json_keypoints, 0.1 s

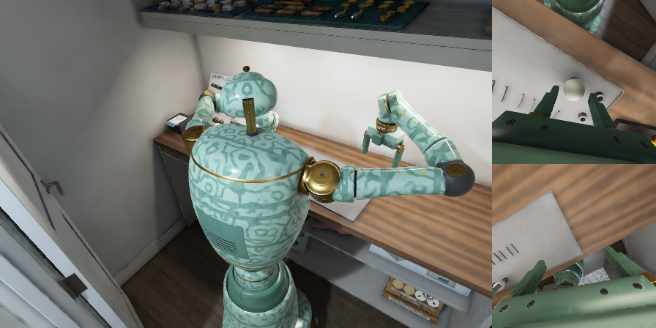R 370 -336 1087, -2 0 -100, -39 -92 1, 110. L 378 124 920, -1 1 -100, -15 99 2, 56. Base. Camera -541 -443 1772, 62 48 -63, 54 -83 -10
{"right": {"points": [372.4, -335.5, 1207.1, 395.6, -275.8, 1086.6, 344.8, -395.5, 1087.7]}, "left": {"points": [379.4, 122.1, 1040.4, 372.6, 161.5, 921.0, 383.8, 86.2, 919.8]}, "base": [0.0, 0.0, 0.000]}

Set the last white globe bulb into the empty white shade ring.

{"right": {"points": [372.4, -335.2, 1207.2, 395.6, -275.6, 1086.6, 344.8, -395.2, 1087.8]}, "left": {"points": [379.6, 122.2, 1020.9, 373.0, 161.4, 901.5, 384.2, 86.2, 900.4]}, "base": [0.0, 0.2, 0.000]}
